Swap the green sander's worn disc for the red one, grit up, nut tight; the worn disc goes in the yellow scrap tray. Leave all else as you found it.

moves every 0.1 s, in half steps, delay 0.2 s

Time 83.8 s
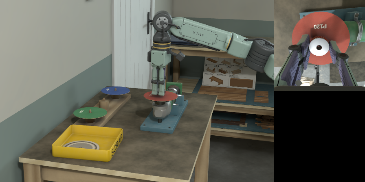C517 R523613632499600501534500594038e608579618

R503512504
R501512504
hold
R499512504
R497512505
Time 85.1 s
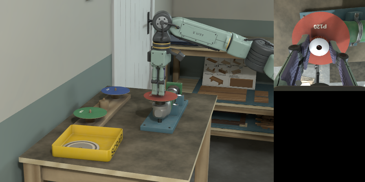C517 R523613633499600500534500594038e608579618

R498508500
R500500500
R500496502
hold
R502496502
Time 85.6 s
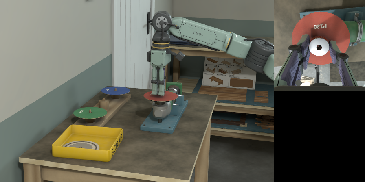C517 R523613633500600500534500594038e608579618

R502500502
R500504502
R500508500
R500510500
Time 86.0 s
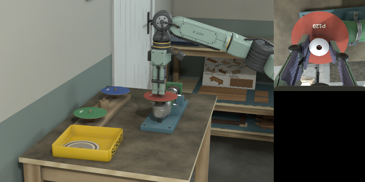C517 R523613633500600500534500594038e608579618

R500512500
hold
hold
R500506500500544500500
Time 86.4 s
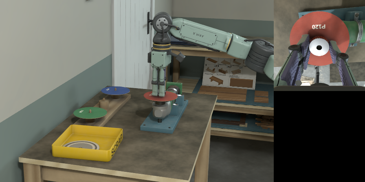C517 R523614633500600500534500594038e608580618

R500506500500590500500
R500504500500610500500
R500504500500612500500
R500504500500614500500
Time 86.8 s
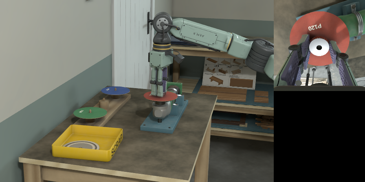C517 R523614633500600500569500573038e609579618

R500504500500612500500
R500504500500612500500
R500504500500612500500
R500504500500612500500
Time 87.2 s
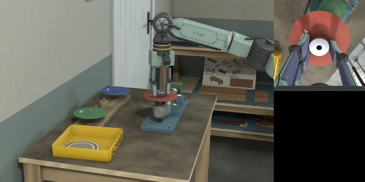C517 R523614633500600500600500509038e609578618

R500504500500614500500
R500504500500610500500
R500504500500612500500
R500504500500612500500
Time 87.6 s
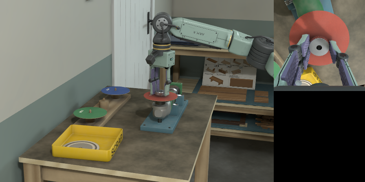C517 R523614633500600500575500434038e609576617

R500504500500612500500
R500504500500614500500
R500504500500614500500
R500504500500612500500
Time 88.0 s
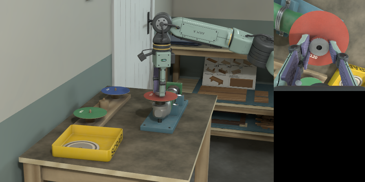C517 R523615633500600500493500400038e610574617

R500504500500610500500
R498504500500612500500
R498504500500612500500
R498504500500612500500
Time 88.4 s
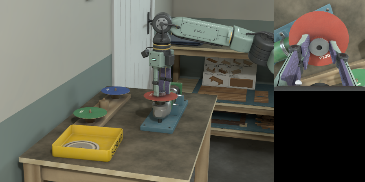C517 R523615633500600500423500437038e610571616

R500504500500614500500
R500504500500612500500
R500504500500610500500
R498504500500610500500e500498498
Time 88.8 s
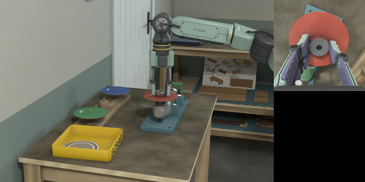C517 R523615633500600500401500514038e610569615

R498504500500612500500
R500502500500610500500
R500502500500604500500
R500502500500564500500
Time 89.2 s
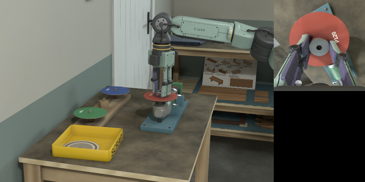C517 R523615633500600500442500582038e610567614

R500502500500524500500
hold
hold
R500504500500498500510
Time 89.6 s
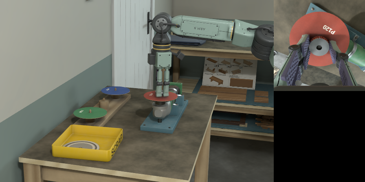C517 R523615633500600500478500598038e610566613

hold
hold
R500498500
R500498500500492500500
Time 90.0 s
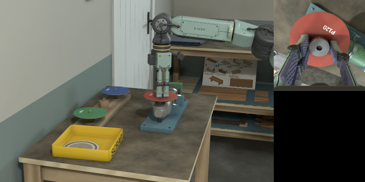C517 R523615633500600500478500598047e610566613

R500498500500456500500
R500498500500416500500
R500496500500394500500
R500496500500392500500
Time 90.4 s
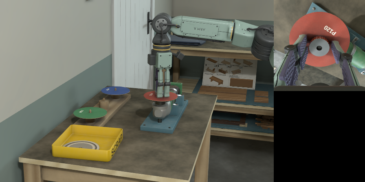C517 R523615633500600500457500590048e610567614

R500498500500390500500
R500500500500392500500
R500500500500392500500
R500502500500390500500
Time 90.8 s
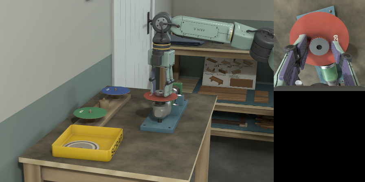C517 R523614633500600500405500532048e610570615

R500500500500390500500
R500500500500390500500
R500500500500390500500
R500500500500392500500
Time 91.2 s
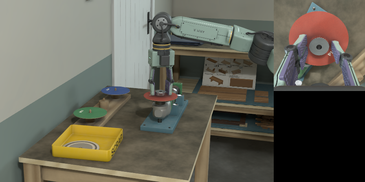C517 R523614633500600500411500454048e610573616

R500500500500392500500
R500500500500392500500
R500502500500390500500
R500500500500388500500
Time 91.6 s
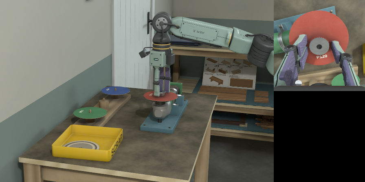C517 R523614633500600500471500404048e609575617

R500500500500392500500
R500500500500390500500
R500502500500392500500
R500500500500392500500
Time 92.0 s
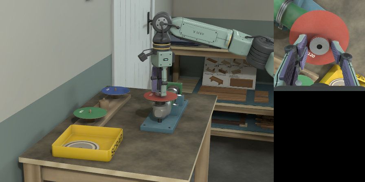C517 R523614633500600500541500409048e609576617

R500500500500392500500
R500500500500390500500
R500500500500390500500
R500500500500390500500
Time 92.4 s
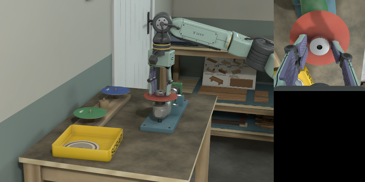C517 R523614633500600500597500475048e609578618

R500500500500390500500
R500500500500390500500
R500500500502390500500
R500500500502400500500
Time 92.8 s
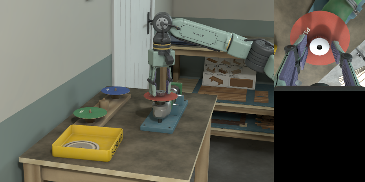C517 R523614633500600500590500543048e608579618

R500500500500436500500
R500500500500474500500
R500500500500496500500
hold
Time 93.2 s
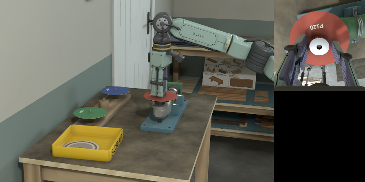C517 R523614633500600500542500591048e608580619

R500500500500502500481
hold
hold
hold
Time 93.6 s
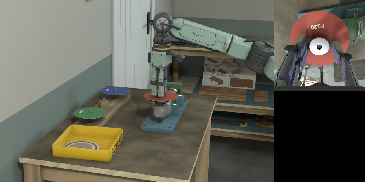C517 R523614633500600500542500591045e608580619

hold
hold
hold
hold
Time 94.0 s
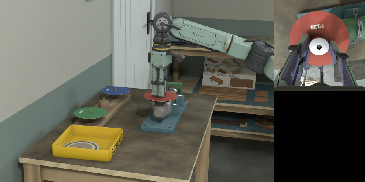C517 R523614633500600500542500591038e608580619

R500500500500506500500
R500500500500544500500
R500500500500586500500
R500500500500604500500
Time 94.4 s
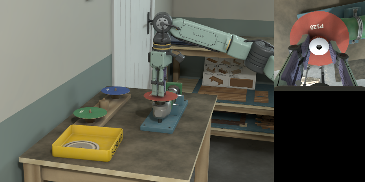C517 R523614633500600500547500588038e608580619

R500500500498608500500
R500500500500610500500
R498500500500612500500
R498500500500610500500
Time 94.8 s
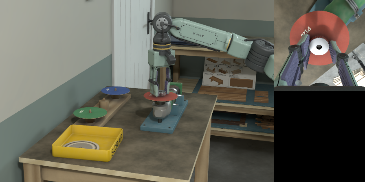C517 R523614633500600500597500522038e608579618

R498500500500610502500
R498500500500610502500
R498500500500608500500
R498500500500608500500
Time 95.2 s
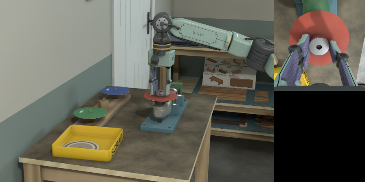C517 R523614633500600500583500445038e609577618

R498500500502608500500
R498500500502610500500
R498500500500610502500
R498500500500608502500
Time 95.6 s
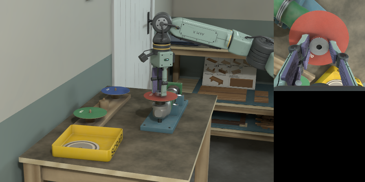C517 R523614633501600500518500402038e609576617

R498500500502608500500
R500500500502610500500
R500500500502610500500
R500500502502610500500
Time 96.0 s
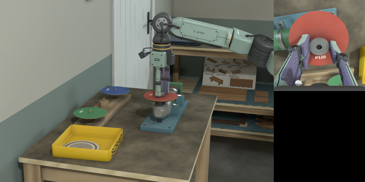C517 R523614633500600500442500418038e610574617

R500500500500610500500
R500500500500610500500
R500500500500610500500
R500500500500610500500
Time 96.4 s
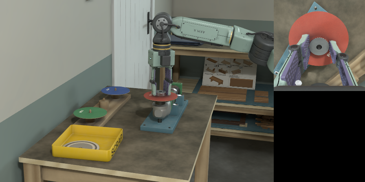C517 R523614633500600500401500485038e610571616

R500500500500610500500
R500500500500608500500
R500500500500612500500
R500500500500610500500
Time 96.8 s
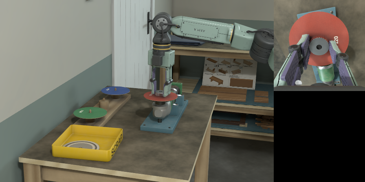C517 R523615633500600500421500561038e610569615

R500500500500602500500
R500500500500566500500
hold
hold
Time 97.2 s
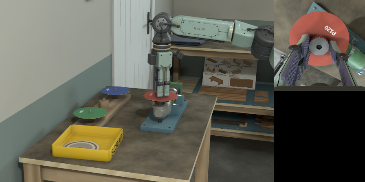C517 R523615633500600500477500597038e610567613

R500500500500500500500
R500500500500500500510
hold
hold
hold
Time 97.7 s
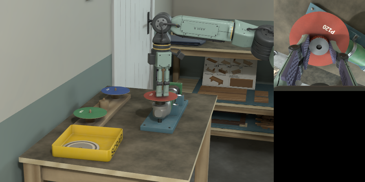C517 R523615633500600500478500598039e610566613

R500500500500494500500
R500500500500456500500
R500500500500414500500
R500500500500394500500
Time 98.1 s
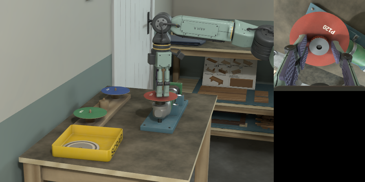C517 R523615633500600500473500596048e610567614

R500500500500392500500
R500500500500390500500
R500500500500392500500
R500500500500390500500
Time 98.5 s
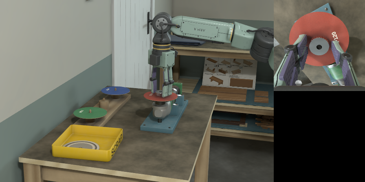C517 R523614633500600500414500551048e610570615

R500500500500390500500
R500500500502392500500
R500502500500390500500
R500502500500392500500
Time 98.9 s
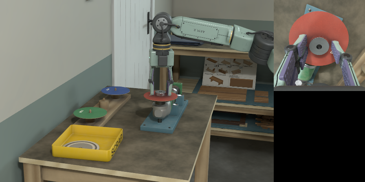C517 R523614633500600500404500473048e610572616

R500500500500392500500
R500500500500390500500
R500500500500390500500
R500500500500390500500
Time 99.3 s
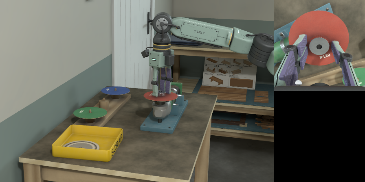C517 R523615633500600500452500412048e610575617

R500500500500392500500
R500500498500390500500
R500500500502392500500
R500500500500392500500
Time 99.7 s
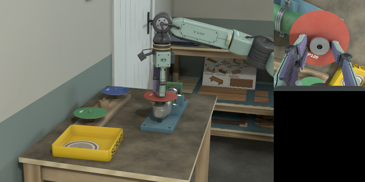C517 R523615633500600500531500405048e609577618

R500500500500392500500
R500500500500392500500
R500500500500392500500
R500500500500390500500
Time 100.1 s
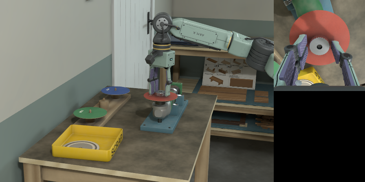C517 R523615633500600500589500455048e609578618

R500500500502392500500
R500500500502390500500
R500500500500392498500
R500500500500390498500
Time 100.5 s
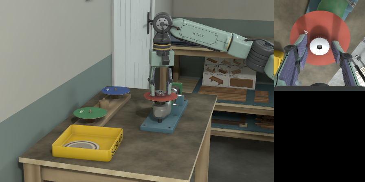C517 R523614633500600500594500534048e609580618

R500500500500398500500
R500500500500434500500
R500500500500478500500
hold
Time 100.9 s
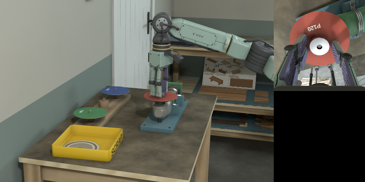C517 R523614633500600500546500589048e608581618

hold
R500500500500500500481
hold
hold
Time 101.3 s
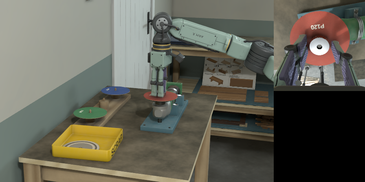C517 R523614633500600500542500591047e608581618

hold
hold
hold
R500500500500508500500
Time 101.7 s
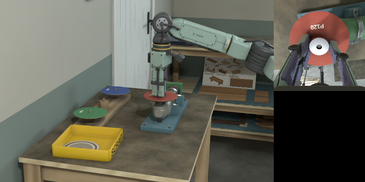C517 R523614633500600500542500591038e608581618

R500500500500544500500
R500500500500584500500
R500500500500606500500
R500500500500608500500
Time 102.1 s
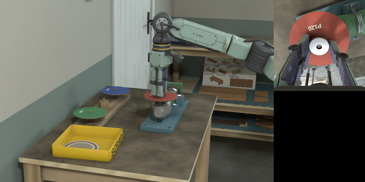C517 R523614633500600500568500573038e608580618

R500500500500608500500
R500500500500608500500
R500500500500610500500
R500500500500610500500
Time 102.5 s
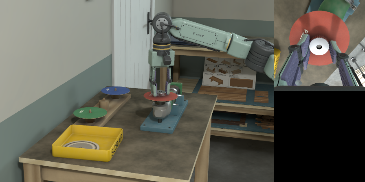C517 R523615633500600500600500502038e608579618

R498500500502608500500
R498500500502608500500
R498500500500608500500
R500500500500610502500
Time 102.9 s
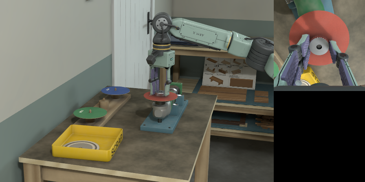C517 R523615633501600500571500430038e609577618

R500500500500610502500
R498500500500608500500
R498500500502608500500
R500500500502610500500
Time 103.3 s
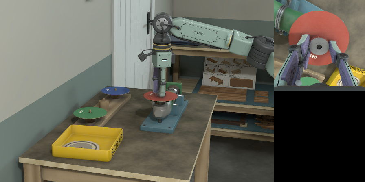C517 R523615633500600500499500400038e609576617

R500500500500610500500
R500500502500608500500
R500500500502610500500
R500500500502608500500
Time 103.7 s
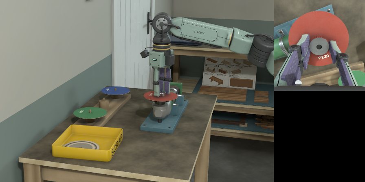C517 R523615633500600500427500432038e610574617

R500500500500608500500
R500500500500608500500
R500500500500610500500
R500500500500608500500
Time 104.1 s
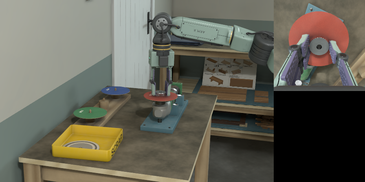C517 R523615633500600500400500506038e610571616

R500500500500608500500
R500500500500610500500
R500500500500610500500
R500500500500604500500
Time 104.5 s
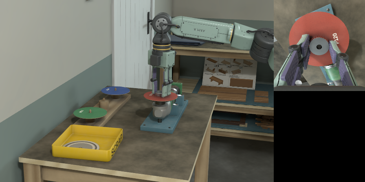C517 R523615633500600500434500575038e610569614

R500500500500566500500
hold
hold
R500500500500500500500
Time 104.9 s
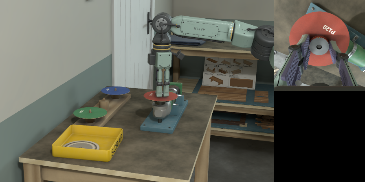C517 R523615633500600500478500598038e610567614

R500500500500500500510
hold
hold
hold
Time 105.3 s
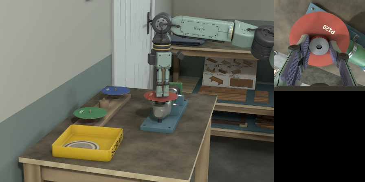C517 R523615633500600500478500598045e610567613

R500500500500492500500
R500500500500456500500
R500500500500416500500
R500502500500394500500
